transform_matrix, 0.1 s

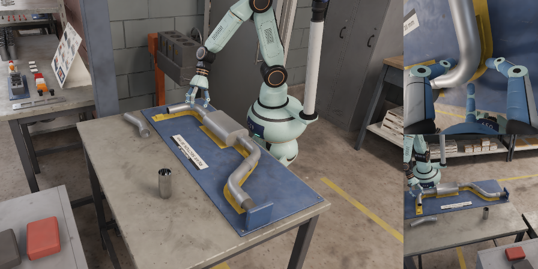R 378 -73 38, 39 30 -87, -62 -61 -48, 64, tips 0 -41 146, 35 20 147, -35 20 146. Base. Camera 1057 1158 748, -43 -73 -53, -87 49 4
matrix: 0.679 -0.625 0.386 0.378 -0.733 -0.613 0.296 -0.073 0.052 -0.484 -0.874 0.038; gripper: 0.064; thumb: 0.000 -0.041 0.146; index: 0.035 0.020 0.147; middle: -0.035 0.020 0.146
base: 0.000 0.000 0.000

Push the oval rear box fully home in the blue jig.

matrix: 0.684 -0.620 0.384 0.369 -0.727 -0.620 0.295 -0.070 0.055 -0.481 -0.875 0.063; gripper: 0.120; thumb: 0.000 -0.072 0.147; index: 0.062 0.036 0.147; middle: -0.062 0.036 0.147
